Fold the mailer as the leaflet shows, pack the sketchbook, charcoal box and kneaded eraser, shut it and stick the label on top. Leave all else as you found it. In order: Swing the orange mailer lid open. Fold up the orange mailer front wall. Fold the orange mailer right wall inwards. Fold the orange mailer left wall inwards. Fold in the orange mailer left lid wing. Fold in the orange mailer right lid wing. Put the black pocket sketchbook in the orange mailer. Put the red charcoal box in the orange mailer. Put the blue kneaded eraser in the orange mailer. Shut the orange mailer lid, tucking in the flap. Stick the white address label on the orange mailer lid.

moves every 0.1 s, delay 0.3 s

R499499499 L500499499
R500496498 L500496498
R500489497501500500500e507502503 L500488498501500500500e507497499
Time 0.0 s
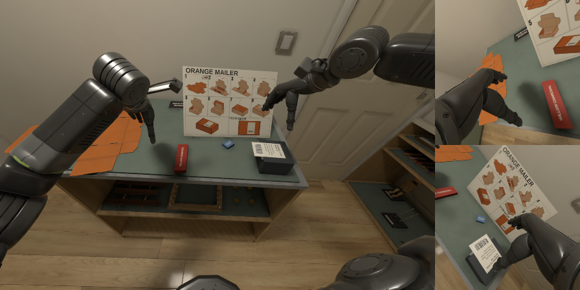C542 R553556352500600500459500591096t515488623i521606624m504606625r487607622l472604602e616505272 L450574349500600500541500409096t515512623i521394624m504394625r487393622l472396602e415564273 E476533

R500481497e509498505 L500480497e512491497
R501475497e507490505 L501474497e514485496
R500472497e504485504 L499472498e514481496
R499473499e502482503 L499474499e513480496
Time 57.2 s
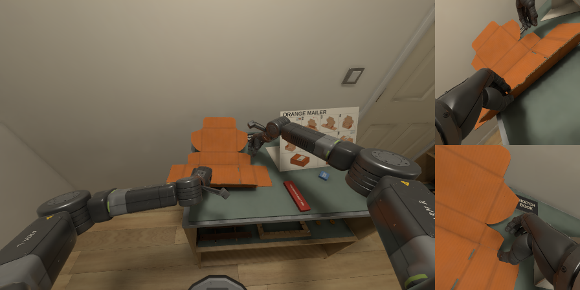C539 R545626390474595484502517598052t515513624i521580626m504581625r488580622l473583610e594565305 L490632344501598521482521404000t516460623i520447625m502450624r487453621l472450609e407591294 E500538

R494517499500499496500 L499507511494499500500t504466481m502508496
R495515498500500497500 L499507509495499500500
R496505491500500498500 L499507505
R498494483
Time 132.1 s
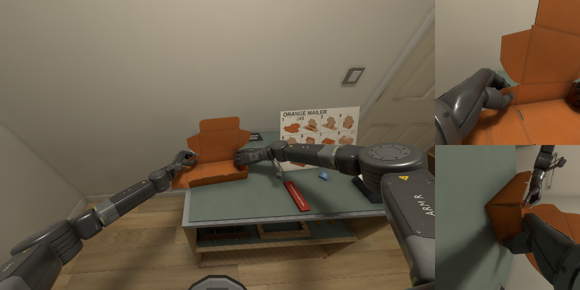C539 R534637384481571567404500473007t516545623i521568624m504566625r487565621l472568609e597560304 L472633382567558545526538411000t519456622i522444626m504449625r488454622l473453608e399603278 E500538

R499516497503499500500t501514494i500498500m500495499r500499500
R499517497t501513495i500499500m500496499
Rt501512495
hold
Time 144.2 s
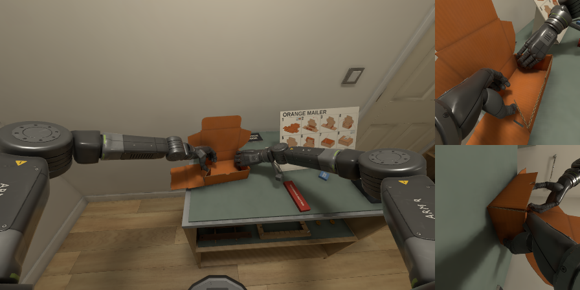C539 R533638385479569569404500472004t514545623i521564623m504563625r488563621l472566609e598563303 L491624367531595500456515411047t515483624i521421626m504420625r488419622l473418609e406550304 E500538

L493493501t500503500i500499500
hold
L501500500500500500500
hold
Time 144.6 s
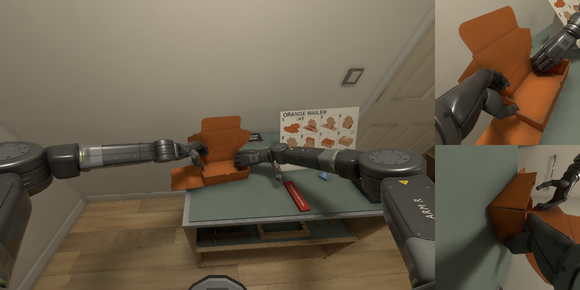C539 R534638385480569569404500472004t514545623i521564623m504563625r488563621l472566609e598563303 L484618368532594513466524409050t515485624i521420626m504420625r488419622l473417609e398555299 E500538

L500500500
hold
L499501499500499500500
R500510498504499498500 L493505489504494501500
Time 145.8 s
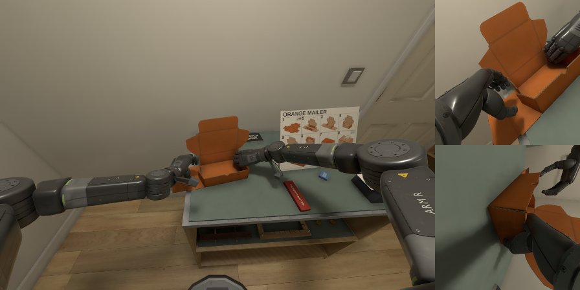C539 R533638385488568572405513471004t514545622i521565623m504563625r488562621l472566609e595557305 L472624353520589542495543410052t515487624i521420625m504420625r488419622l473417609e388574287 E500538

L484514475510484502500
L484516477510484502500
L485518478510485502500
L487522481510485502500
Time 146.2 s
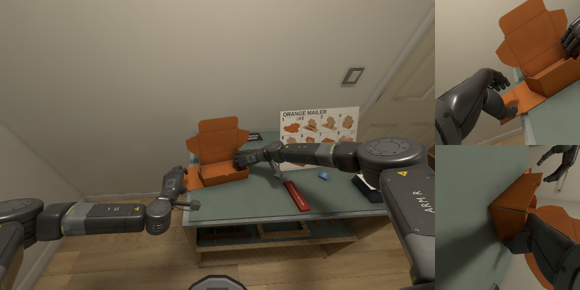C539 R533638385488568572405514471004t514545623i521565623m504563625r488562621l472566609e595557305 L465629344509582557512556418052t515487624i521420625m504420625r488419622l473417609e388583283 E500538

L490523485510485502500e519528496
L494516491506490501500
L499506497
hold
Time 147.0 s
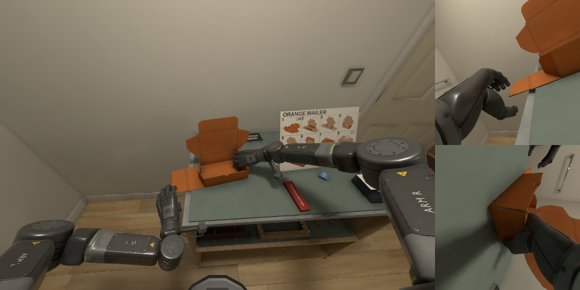C539 R533638385488568572405514472004t514545623i521565623m504563625r488562621l472566609e595557305 L457640334488569571531571437052t515487624i521420625m504420625r488419622l473417609e396600279 E500538

hold
hold
L501500502
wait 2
L500500501
hold
R500510498503500499500 L498501506
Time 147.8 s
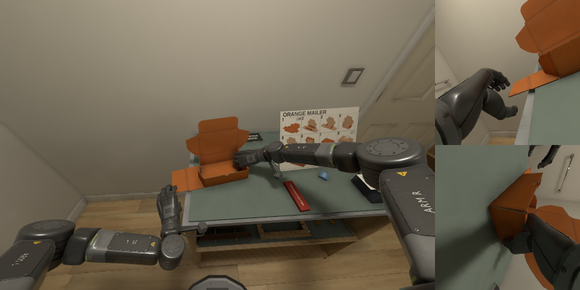C539 R533638385488568572405514472004t514545623i521565623m504563625r488562621l472566609e595557305 L457640334487569571531571437052t515487624i521420625m504420625r488419622l473417609e397600279 E500538

R499510498503500497500 L495503518
R499510498503499496500 L493502527
L493497529e498490508
L494491525e496488508
L495484520500501499500e494487505
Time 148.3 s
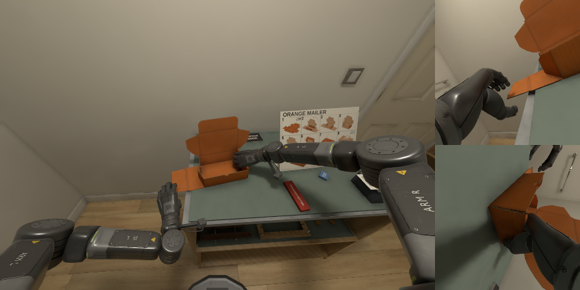C539 R533638385490567573405516472004t514545623i521565623m504563624r488562621l472566609e595556306 L456641339487569571531571437052t515487624i521420625m504420625r488419622l473417609e396599279 E500538

L497478514501502498500e492487503
L498475509501502498500e492487502
L501474507500502498500t500498501e492487502
L505474506499504498500e494487502
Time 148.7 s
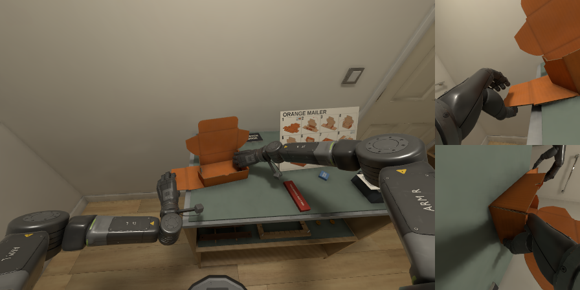C539 R533638385490567573406517472004t514545623i521565623m504563624r488561620l472566609e594555306 L453634349489569572531571437053t515488624i521420625m504420625r488419622l473417609e394593282 E500538

Ri500489497r500500501 L509476505498505497500e495488503
L511477506498506496500t501496500e496487504
Rr500502501 L514478506496507496500
Rr500504501 L516479508495507495500
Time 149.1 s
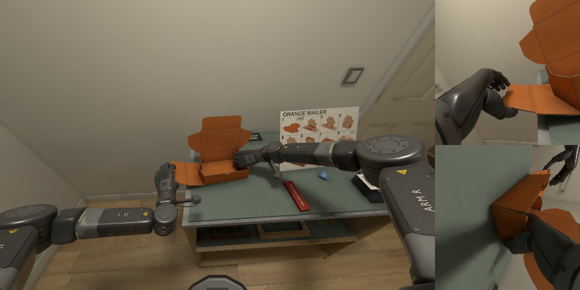C539 R533638385490567574406517472004t515545623i520565623m504562624r488560620l472566609e595556306 L455625351494570572530569435054t514489625i521420625m504420625r488419622l473417609e391589283 E500538

R498509497 L518482509493507495500t503497500
Rt505532481r500501500 L521486510490507495500t506496500
Rr500497499 L523488510490506494500
L524489509493502493500t507495500e511495514
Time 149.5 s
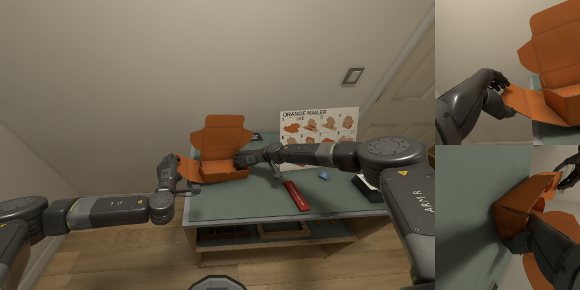C539 R533638385490566575406518472004t515545623i520565623m504562624r488564622l472566609e595556305 L462614354507575566527562427055t511488624i521420625m504417625r488419622l473417609e390582285 E500538

L522492508495498492500t508494500m500505501e518499516
Rr500501500 L518496506495492492500m500502500
L512498506492489492500t507496500m500499500
L509501507488490494500t509496500m500499500
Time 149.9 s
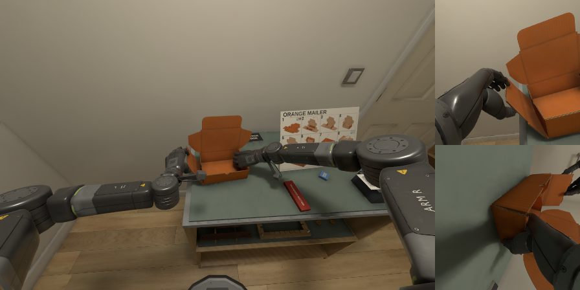C539 R533638385491566575405518473004t515545623i520565623m504562624r488561621l472566609e595555306 L472610357517579558529552420052t513487624i522419626m504420625r488419622l473417609e394580291 E500538

Rr500499500 L507502508484493495500t512496500m500499500
L506504508481494495500t514496500
L504503507483495496500t517495501i495501500e511493510
L501502505t520494501i493502500
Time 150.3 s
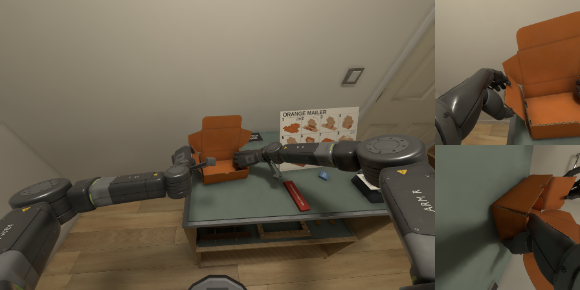C539 R533638385491566575405518473004t515545623i520565623m504562624r488562621l472566609e595556306 L476609359518585550541540418053t507487624i524419625m504420626r488419622l473417609e400581295 E500538

Rr500502500 L499501504t523494501
Lt525493501i492502500
L497502503497495498500t527492500
Rr500497499 Lt528492500i492503499
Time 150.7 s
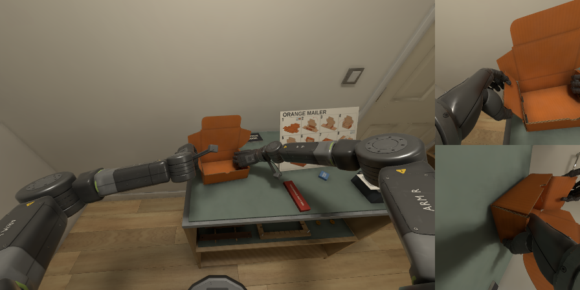C539 R533638385491567574406518472004t515545623i520565623m504562624r488562621l472566609e594555306 L478610360520591537542526413054t505488623i525419626m504420626r488419622l473417609e403578298 E500538

L496501503500495499500t529491499i491503499
L494500500508495501500t529490499
Rr500500501 L491500498513496502500i491503499
L489499498515498503500t528489499
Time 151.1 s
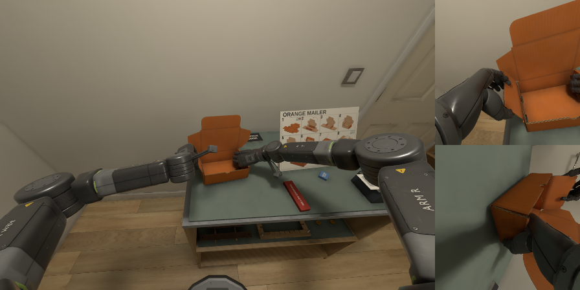C539 R533638385491567574406518472004t515545623i521565623m504562624r488561621l472566609e594555306 L478610359521590537541526413055t506489623i525419625m504420626r488419622l473417609e403579298 E500538

Rr500502501 L488500499514500503500i491503499
Rr500503500 L488502499509503504500t524488499e487498491
L485505499504504506500
Rr500500499 L482507498501501506500t516489499
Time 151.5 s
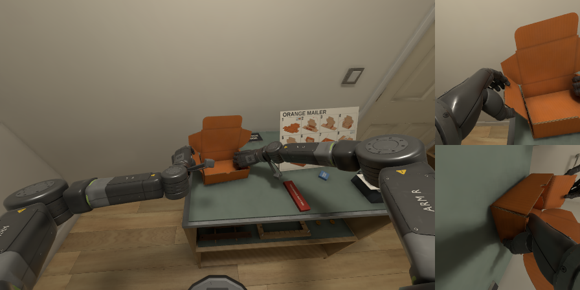C539 R533638385490566574406518472004t515545623i520565623m504562624r488561621l472566609e595556306 L475609358519581555534548419054t516488624i520419625m504420626r488419622l473417609e397581293 E500538

Rr500496499 L480509497502496505500
L479512495505493504500t512491499i497505500
L481513494507492503500t509492499i498506500
Rr500502501 L483514494507491503500t505494499i499506500
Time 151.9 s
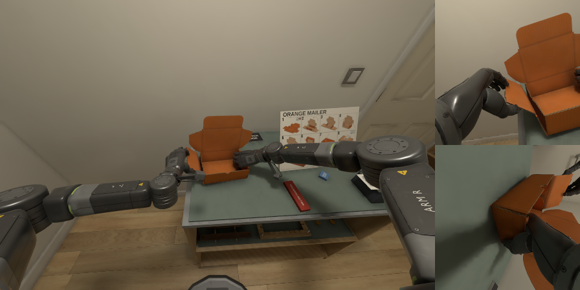C539 R533638385491566575406518472004t515545623i520565623m504562624r488562620l472566609e595556305 L468611356515579559523555420052t526485624i517418625m504419626r488419622l473417609e390579287 E500538

L484517493506491504500t495501500i503501500e503511497
L485517493506492504500t487507501i505497500
L489513495505494504500t486508501
Lt487506500
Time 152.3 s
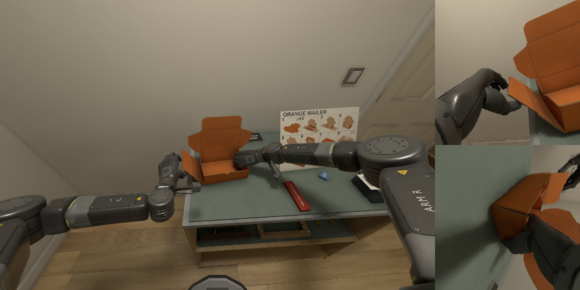C539 R533638385491566575405518473004t515545623i520565623m504562624r488561621l472566609e595556305 L460617353504573568528564429042t532479624i516423625m504419625r488419622l473417609e390583284 E500538

L499501500
hold
Lt499500500
R500507497t503519491i500494498m500495498 L495502500496501499500
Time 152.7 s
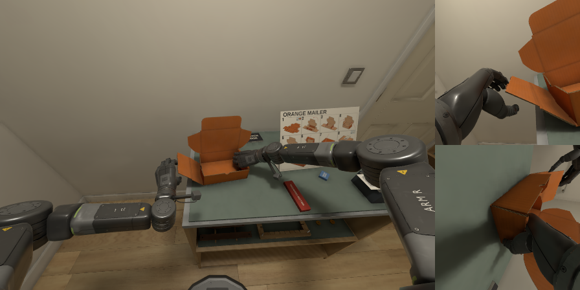C539 R533638385491566575405518473004t515545623i520565623m504562624r488562621l472566609e595556305 L457620352498570571529569434052t516487624i521420625m504419625r488419622l473417609e390586283 E500538

R499502498t500502499i500499500m500499500 L486505499490505498500
R499499499t500499500i500501500m500501500r500501500l500501500 L482504498486508498500
Rt500499500i500502500m500502500r500502500l500502500 L486501498484510497500
R499499499498500501500t500499499i500503500m500503500r500503500l500503500 L493499499483510497500
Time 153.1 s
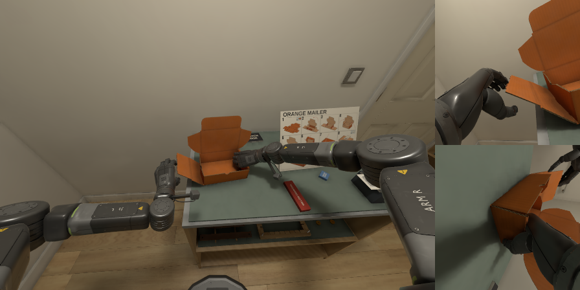C539 R533638385491566574406518473005t515544623i520565623m504562624r488562621l472566609e595555305 L455621352500573568529565430052t515487624i521420625m504419625r488419622l473417609e389585282 E500538

R498499496491502501500t500499499i500503500m500503500r500503500l500503500 L497497501483510497500e487474494
R496498494486503502500t500487500i500509501m500508500r500508500l500508500 L498497501484510497500
R495498494485503502500t501475501i500515502m500513501r500511500l500511500 L497497501484509497500
R495498494484503502500t501476501r500510500 L498497501483509497500
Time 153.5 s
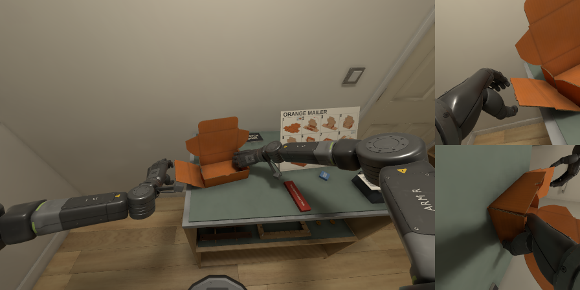C540 R532638384491569572405517472011t515541623i520568623m504565624r488564621l472568609e594555305 L451623351512587548520545413052t515487624i521420625m504419625r488419622l473417609e380576275 E500538

R496498495484503502500t500488501i501506501m500505501l500503500e485499506 L499497501483510497500
R496498495484503502500i501500500m501500500e489505504 L499498501484510497500
R496500494485504502500t500501500i500498500e490507504 L500498501484510497500
R497501495488503501500i500497500m500499500e491507503 L500498501486508498500
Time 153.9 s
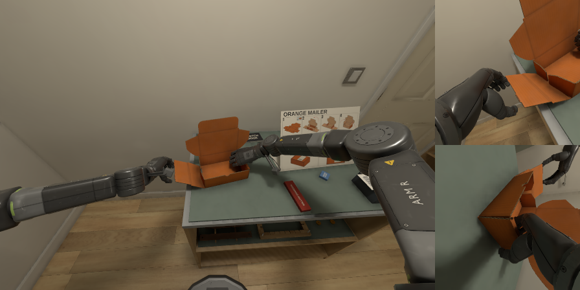C540 R530638381491583554404507473047t515517624i520582625m504577625r488576621l472579609e588550308 L450622350521595522508521403052t515487624i520420625m504419625r488419622l473417609e377566274 E500538

R499504497494501501500i500496500e495510502 L501498500493504499500
R500508498498500500500i500496500e497511501 Li501499501
R500509498t501503500i500497500e499511500
R500509498t501503500i500499500r500499500l500499500e500511500
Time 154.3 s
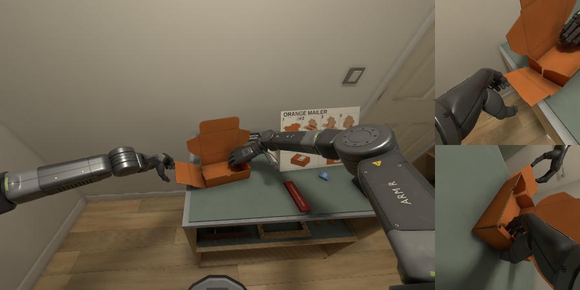C540 R529639378491593537403500477048t515515624i521579626m504576625r488577621l472579609e583553310 L450622351526596499496500400052t515487624i520420625m504419625r488419622l473417609e377559276 E500538

R501509499500500500500t501509499i500496499m500498499r500495500l500495500e499508500 Li502500500
hold
Rm500498500
Ri501496500
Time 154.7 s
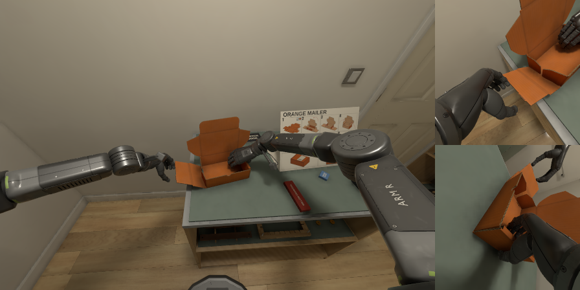C539 R528640379491593536403499477047t514515624i520578625m504576625r488575621l472577609e583556310 L450622351526596499496501400052t515487624i520419626m504419625r488419622l473417609e377559277 E500538

L500501498
Rt502510499 L495503497
Rt502511499i501495500 L494505496499499499500i501500500
Rm500499500 L497508494500498496500i500501500
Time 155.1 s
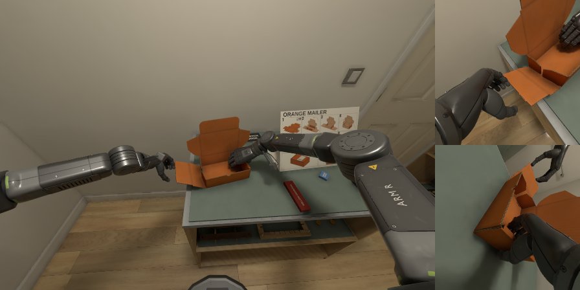C539 R528640379491593536403499477045t514516624i520577625m504574625r488572621l472574609e583556310 L449622351526596499496501400052t515487624i521419626m504419625r488419622l473417609e377559276 E500538

Rt501509499i500495500 L502509494500497493500i499500500
Rt501507500i500497501m500501500 L507510495500497491500
Rt501505500 L511506497500499491500
Rt501504500i501498500 L514500500499501493500
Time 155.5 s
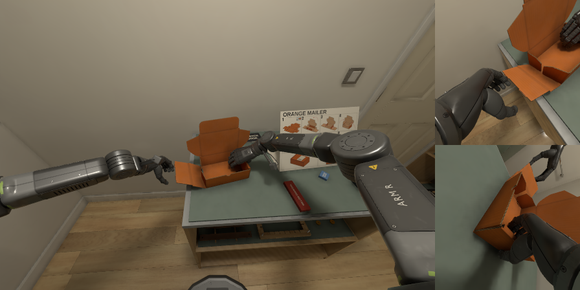C539 R528640379490593536403499477044t514516624i520578625m504573625r488572621l472574609e583556310 L448625349532595500498500400052t515487624i522420626m504419625r488419622l473417609e375561273 E500538

Rt501503500i501499500m500501500 L515493503499502497500
Ri501500500 L517490504500504502500
Ri501499501 L516487505501504508500
Rt502507499i501498500m500499500 L515486505501505513500e514488522
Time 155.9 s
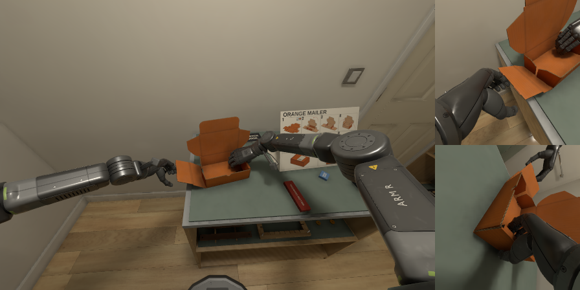C539 R528640379490593536403499477046t514515624i520577625m504575625r488572621l472574609e584556310 L453626348541591499499500400052t515487624i521420626m504419625r488419622l473417609e375563273 E500538

Rt502509499i501497500 L514487505501506515500
L514488505502506516500
Rt501507500 L516488504504507515500
Rt501506500i501498501 L517488504505508514500i500500499
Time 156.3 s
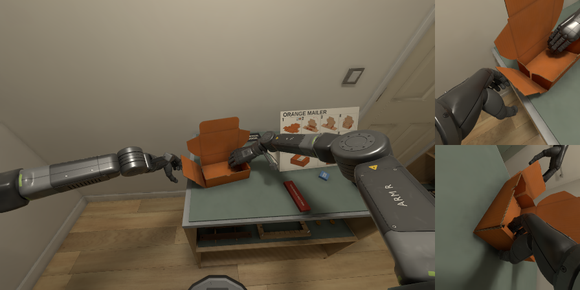C539 R528640379490593536403498477046t514515624i520577625m504575625r488572621l472574609e584556310 L459621350528596498492500400052t515487624i521420626m504419625r488419622l473417609e379561280 E500538

Rt501505500m500501500 L513491503504507512500
Rt501504499i501499500 L506495502
Rt501503500
hold
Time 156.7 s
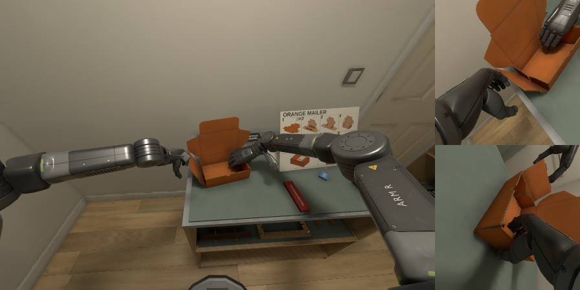C539 R528640379490593536403498477045t514516625i520577625m504574625r488572621l472574609e583556310 L465616352507600502481503402052t515487624i521420625m504419625r488419622l473417609e387556289 E500538

Rt501506500i501498501 Li500500501
Rt501508499i501497500m500499499
Rm500499500
L501500499
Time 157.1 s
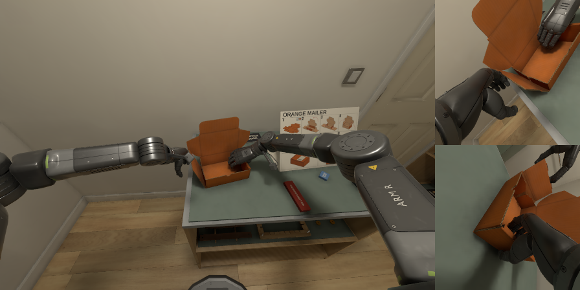C539 R528640379490593536403498477045t514516624i520577625m504574625r488572621l472574609e583556310 L465616353504600502479503402052t515487624i521420626m504419625r488419622l473417609e389555291 E500538

hold
Li501500500
Rt501506500i501498501
Rt501505500m500501500
Rt501504500 L501499500500501501500
Ri501499500 L508498502502504502500
Rt501504500 L517495506505507504500
L521494508506509505500
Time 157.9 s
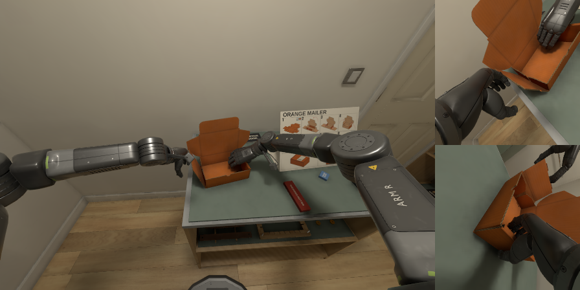C539 R528640379490593536403498477046t514516624i520577625m504575625r488572621l472574609e583556310 L466616352503600502479503402052t515487624i522420626m504419625r488419622l473417609e389555291 E500538

Rt501506500i501498501 L521494508506509505500e515493513
L521496508505508504500i499499499e517496513
Rt501507499 L521499508505507503500e517501512
Rt501505499 L520502508505507503500e516502511
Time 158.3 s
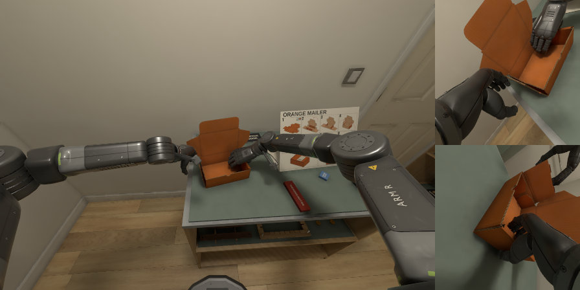C539 R528640379490593536403498477046t514515625i520578625m504575625r488572621l472574609e583556310 L472614355498600509469508405052t515487624i522420626m504419625r488419622l473417609e393555295 E500538

Rt501503499i501499500 L520505507504506502500
Rt501503500 L518508507504506502500
Rt501504500 L516512507504507503500i501497501
Rt501508499i501497500 L512513507505509504500
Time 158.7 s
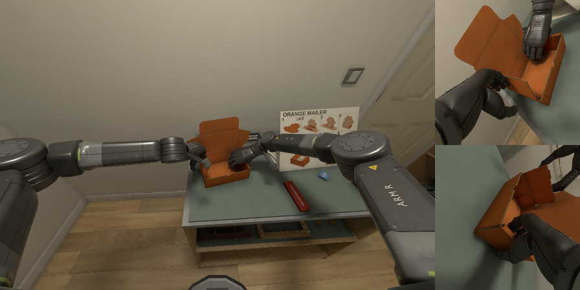C539 R528640379489593536403498477046t514515624i520577625m504575625r488572621l472574609e583556310 L482614359494598517457513410051t515487624i520421624m504419625r488419622l473417609e401554301 E500538

Rm500499500 L508513507506512504500i501495501
Rt501508499 L503512506506514505500i501496501
Rt501508499 L500510505505516507500
Rt501507500 L499509505505517508500e499494500
